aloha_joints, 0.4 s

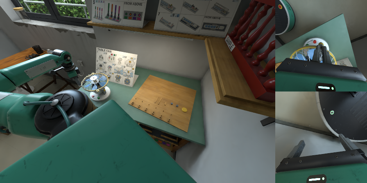R joints -52 11 -5 79 8 -26 44, -82 -305 435, 0 1 -100, 64 77 1, 110. L joints 94 129 -101 104 -94 84 144, 158 743 969, 0 0 -100, 20 98 0, 9. Torso joints 682. Base. Head 46 49. Camera 103 58 1471, 46 47 -75, 72 -70 0
[1.647, 2.258, -1.756, 1.823, -1.649, 1.460, 2.519, 0.08, -0.906, 0.185, -0.086, 1.376, 0.132, -0.457, 0.769, 1.00, 0.682, 0.000, 0.000, 0.000, 0.800, 0.848]

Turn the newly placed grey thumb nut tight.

[1.658, 2.256, -1.781, 1.821, -1.663, 1.447, 2.760, 0.09, -0.903, 0.183, -0.085, 1.372, 0.129, -0.456, 0.769, 1.00, 0.683, 0.000, 0.000, 0.000, 0.799, 0.849]
